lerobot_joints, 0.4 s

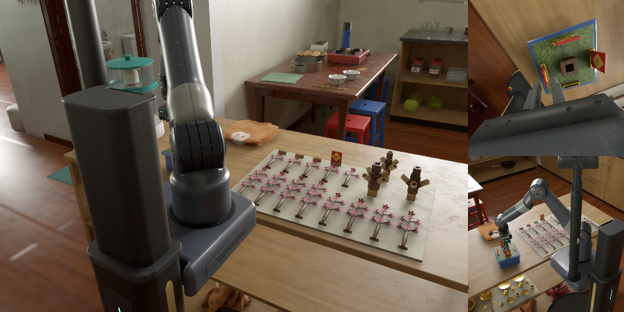R joints -46 46 81 -1 54 147, 400 355 924, 0 -1 -100, 98 -18 0, 22. Torso joints 543. Base. Camera -543 -474 1449, 76 48 -44, 52 -85 -3
{"j1.pos": -46.4, "j2.pos": 46.0, "j3.pos": 80.7, "j4.pos": -0.5, "j5.pos": 53.8, "j6.pos": 147.4, "grip.pos": 20, "t1.pos": 543.4, "forward.pos": 0.0, "left.pos": 0.0, "turn_left.pos": 0.0}

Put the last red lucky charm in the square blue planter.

{"j1.pos": -38.5, "j2.pos": 42.0, "j3.pos": 81.8, "j4.pos": -1.8, "j5.pos": 57.1, "j6.pos": 133.2, "grip.pos": 49, "t1.pos": 543.4, "forward.pos": 0.1, "left.pos": 0.1, "turn_left.pos": 0.0}
